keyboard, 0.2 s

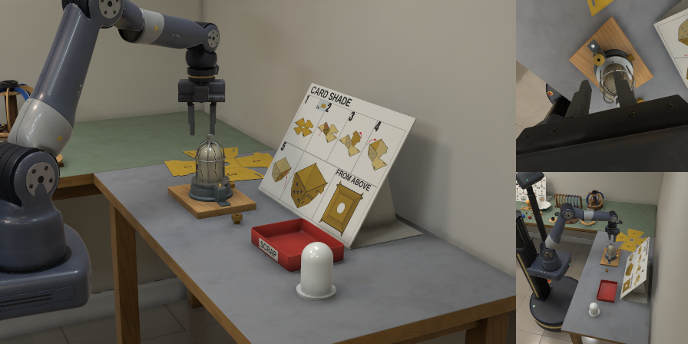R -133 463 1786, -1 100 -1, 100 1 4, 37. Camera 632, 0 30 95, 100 0 0

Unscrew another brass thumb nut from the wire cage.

> a3 f37 w6 q3
